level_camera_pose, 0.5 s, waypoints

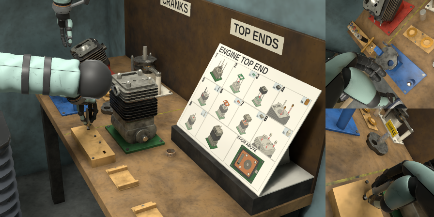R -239 635 1196, 0 100 0, 54 0 84, 10, tips 12 29 104, 20 52 105, 6 50 104. L -329 430 1403, 19 91 -38, 42 -42 -80, 32, tips 13 -16 105, 20 -61 105, 5 -62 105. Base. Camera 1477, 1 44 90, 100 -2 0
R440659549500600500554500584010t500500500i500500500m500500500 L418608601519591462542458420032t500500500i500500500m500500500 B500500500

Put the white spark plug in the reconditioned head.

R450623549500600500497500600000t501508498i499495498m500497499 L418608601519591462542458420033
